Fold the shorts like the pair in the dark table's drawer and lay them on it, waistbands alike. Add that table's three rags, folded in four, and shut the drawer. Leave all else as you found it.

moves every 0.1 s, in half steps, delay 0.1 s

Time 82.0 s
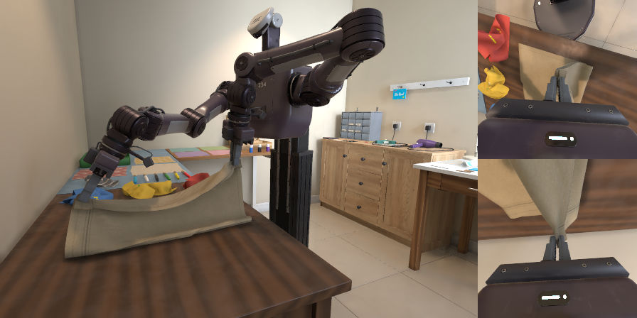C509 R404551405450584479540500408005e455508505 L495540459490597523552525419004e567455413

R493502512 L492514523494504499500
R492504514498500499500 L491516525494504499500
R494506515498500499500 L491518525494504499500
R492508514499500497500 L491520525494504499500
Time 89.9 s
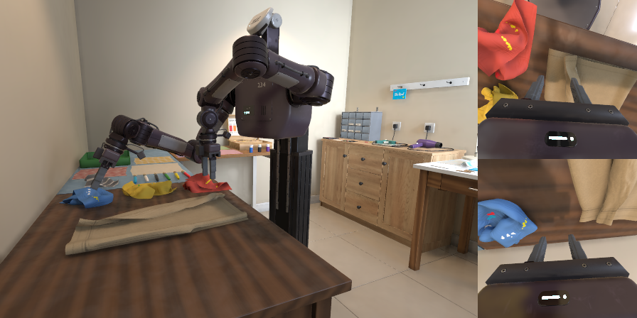C509 R380558462457586472547494412046e454542545 L470559495500600503559503419060e509462437

R475486566498496512500 L490492456510474503506
R478486561498496512500 L490492456510474503500
R480486557498494512503 L490494456508472502507
R481486554498494512500e508508532 L489496455509472500500
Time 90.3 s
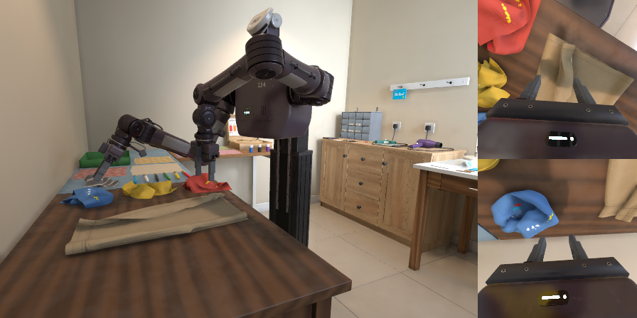C509 R375555476451581468551497414049e458546553 L467557485497599510574509434073e518464428

R483486550499494511500 L488496456511474501505
R486488545499496511500 L488496456511474501500
R489488540497496510500 L488498456509474500504
R489488540498496508500 L490498456508474498500
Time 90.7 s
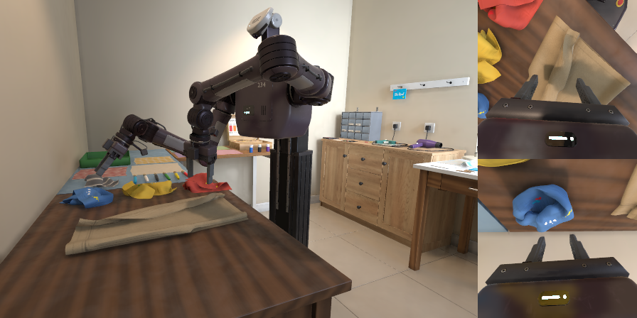C509 R371552486445576465554500416049e461548559 L464557475494598517586514451082e525466422

R488488537499494506500 L489500457509472496503
R489488535499494506500 L488502456509472496500
R490488534499496506500 L488502456509474496504
R492490535499496506500 L488502456509474496500
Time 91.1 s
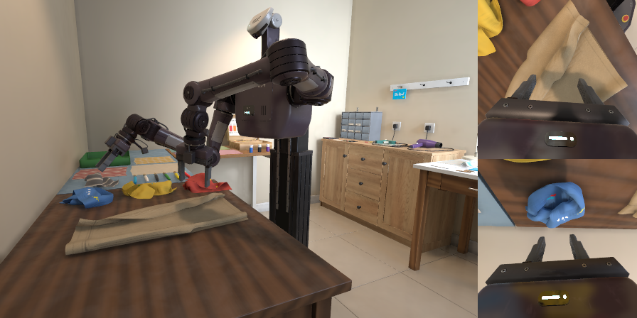C509 R368550495443573461558502419049e464549558 L460557464493597524596514474089e530469419

R492488535499496506500 L487502458509474496504e511508492
R491488532499496506500 L488504459510474494500e507504495
R491488532498496508500 L487506458510474494504
R493490528498496508500 L485506457509472496500
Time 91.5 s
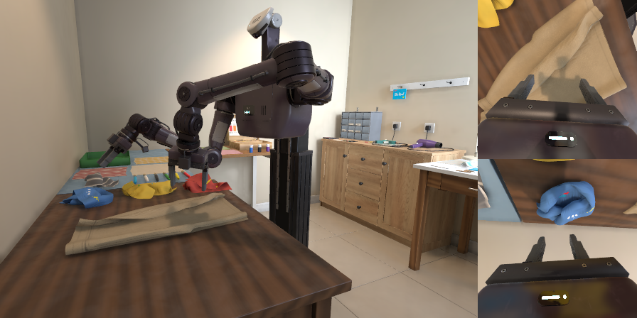C509 R365548502441569458561504421049e467550557 L457559455491595530599510495097e532471417

R494490527497496505500 L485506457509472496504
R495488525499496506500 L487508458509474496500
R497488521499494506500 L486510460509474496504
R498490520499496506500 L484510459509474496500
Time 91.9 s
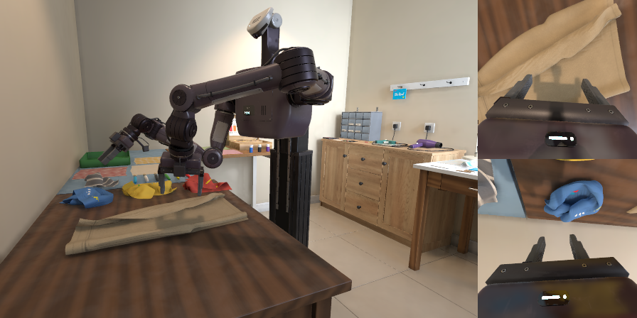C509 R364546507439566455563506423049e468550555 L453561446488593534599507514105e533475416

R497490517499496506500 L486512460509474496504
R498490515499496506500 L486510463509476496500
R501490510497496505500 L486510467507478495500
R503492506498496503500 L490510474506482497500
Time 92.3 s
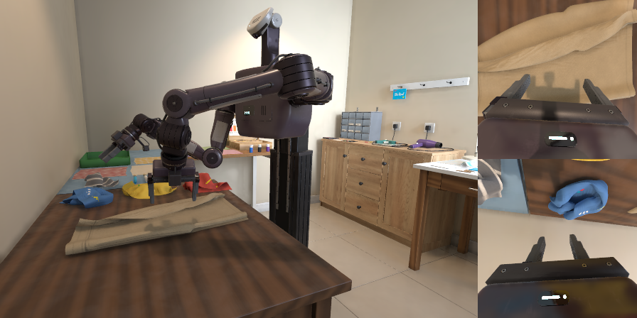C509 R364545510438563453565508424049e469550554 L449563438485591538594501533109e532478417

R503494504 L493506480504486497500
R502496501499500502500 L497502489
R502496501499500502500 L501500498
hold
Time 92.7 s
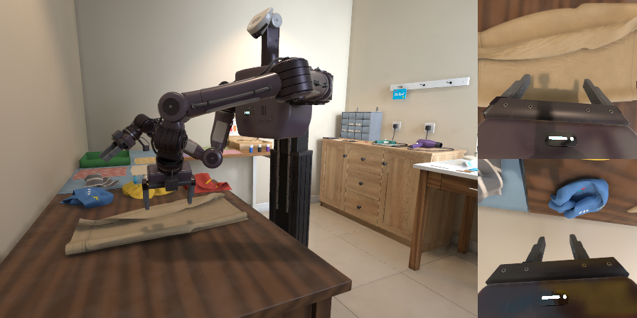C509 R364544510438561452566508425049e469550554 L448564435484591539592500539109e531479417

hold
hold
hold
R501498503
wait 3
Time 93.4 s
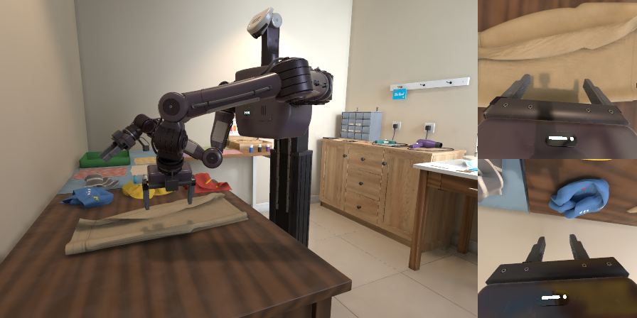C509 R363544510438561452566508425049e469550554 L448565435484591539592500538109e531479417

L502504501496500500500
L501512503490500497500
L502518505483500493500
L501520507478500490500
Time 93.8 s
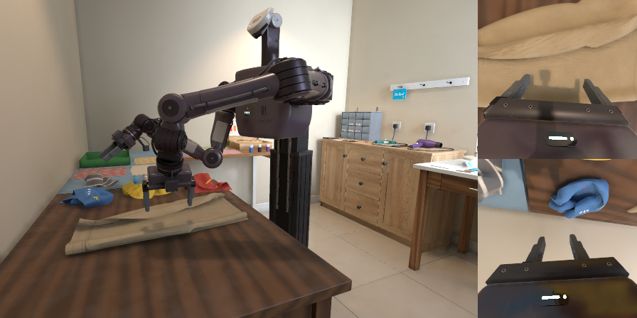C509 R363544510438561452566508425049e469550554 L448567435487594532592500538109e529479419

L499522506475500491500
L500524504474500490500
L501522507474500490500
L500520509474500490500
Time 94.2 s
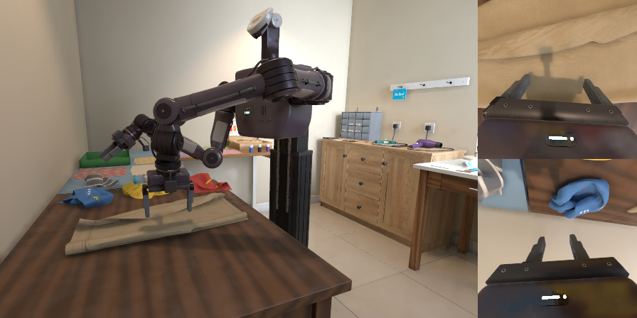C509 R363544510438561452566508425049e469550554 L447573437495599511592500538109e521478424

L499518511483500493500
L498518512493500496500
L498518512
L497516514
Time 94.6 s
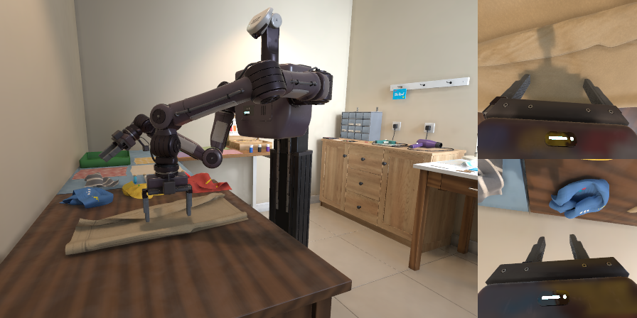C509 R363544510438561452566508425049e469550554 L446578439499600505592499539109e516480428

L497510517
L495504518
L495502518
L496500520
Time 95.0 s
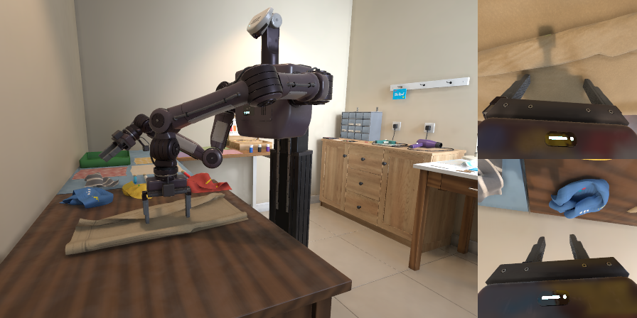C509 R363544510438561452566508425049e469550554 L445579443498600505592500538109e514481430

L495498522
L495498522
L493500521
L494500524e484500516
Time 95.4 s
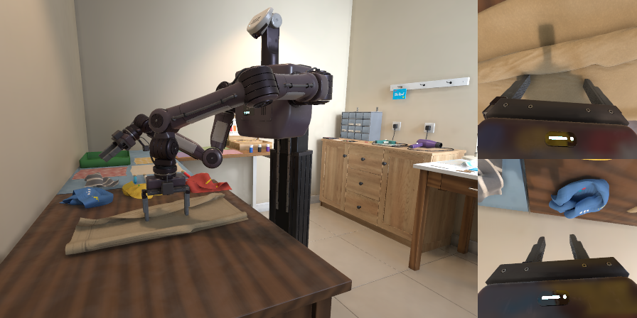C509 R363544510438561452566508425049e469550554 L443579448498600505592500539109e512482432

L494498524e484498516
L493498526e486500517
L493498526
L493498526
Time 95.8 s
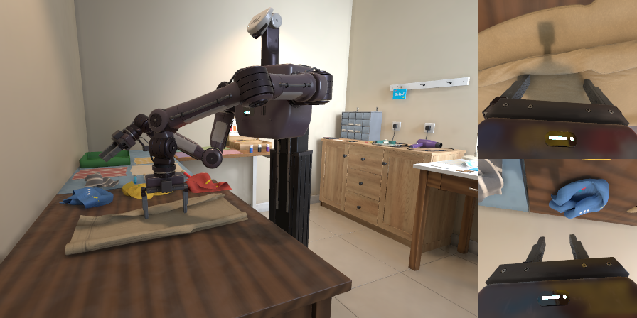C509 R363544510438561452566508425049e469550554 L440579453498600505592500538109e509481435

L493498526
L491500525
L491500525
L492498527
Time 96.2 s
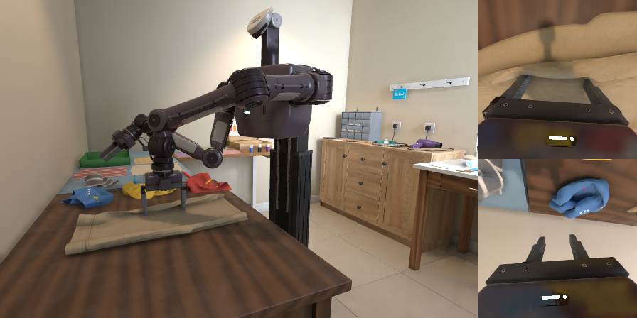C509 R363544510438561452566508425049e469550554 L438579459499600505592499538109e506482439

L492498527
L492498527
L493498526
L493498526
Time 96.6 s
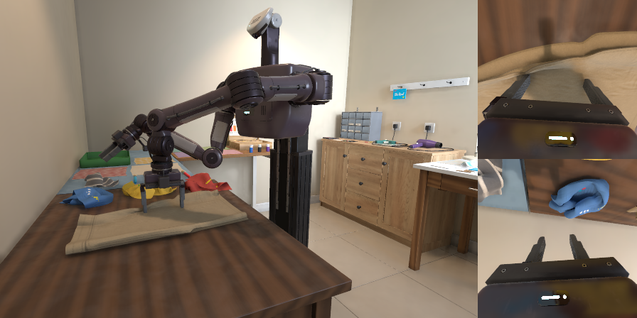C509 R363544510438561452566508425049e469550554 L435579465498600505592500538109e503483443

L493500526
L493500526
L493498526
L493498526
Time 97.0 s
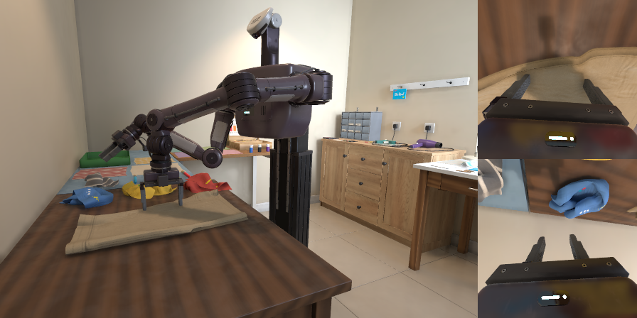C509 R363544510438561452566508425049e469550554 L433579471499600505592499538109e501484447

L492498527
L493498526
L492496527
L492492527
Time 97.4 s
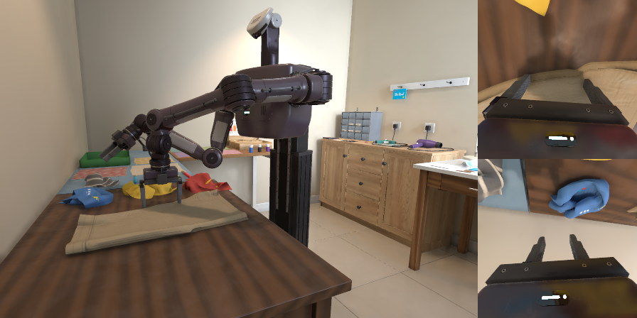C509 R363544510438561452566508425049e469550554 L430579476499600505592499538109e498484452

L495488522501500503500
L497484514503498504500
L501476507511500504500
L503466504517500507500
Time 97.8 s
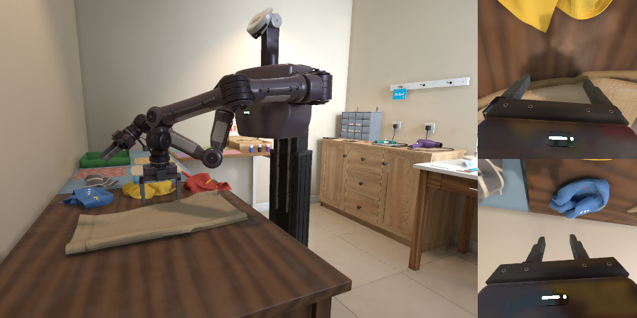C509 R363544510438561452566508425049e469550554 L429575480497600509592500539109e498483451

L502456501518500508500
L502450501518500508500
L502454501515500506500
L504466500510500503500
